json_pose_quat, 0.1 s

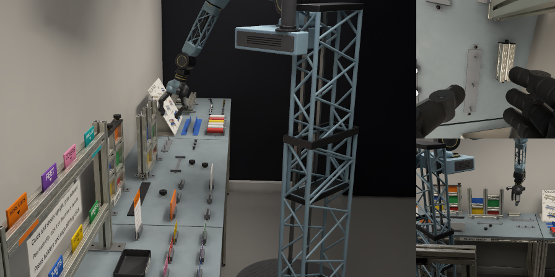R 795 51 982, 19 23 -95, 64 70 30, 52, tips 0 -38 176, 30 37 178, 0 36 178, -30 36 179. Base. Camera -1246 1717 1621, 70 -66 -28, -69 -73 1
{"arm": {"position": [0.795, 0.051, 0.982], "rotation": [0.049, 0.357, 0.922, 0.142], "gripper": 0.052, "thumb": [0.000, -0.038, 0.176], "index": [0.030, 0.037, 0.178], "middle": [0.000, 0.036, 0.178], "ring": [-0.030, 0.036, 0.179]}, "base": [0.000, 0.000, 0.000]}

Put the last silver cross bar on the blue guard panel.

{"arm": {"position": [0.833, 0.077, 0.936], "rotation": [0.054, 0.357, 0.921, 0.143], "thumb": [0.000, -0.039, 0.176], "ring": [-0.030, 0.036, 0.178]}}
